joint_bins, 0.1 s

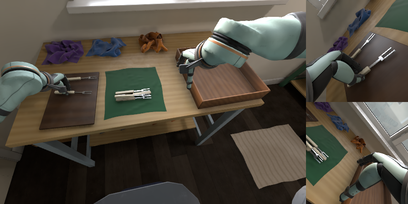R joints 111 81 -89 134 -140 83 -119, 488 -187 170, 0 0 -100, 100 0 0, 81, tips 13 -10 103, 18 89 104, 3 90 105. L joints 49 53 -30 102 65 -86 65, 602 250 22, 0 0 -100, -100 6 0, 8, tips 12 -27 104, 18 -47 106, 4 -49 105. Torso joints 152. Base. Camera 201 -16 488, 52 -14 -84, -18 -98 5

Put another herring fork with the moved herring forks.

128 128 128 128 128 128 128 255 128 128 128 128 128 128 128 128 128 128 128 128 128 128 128 128 0 128 128 128 128 128 128 128 128 128 128 128 128 128
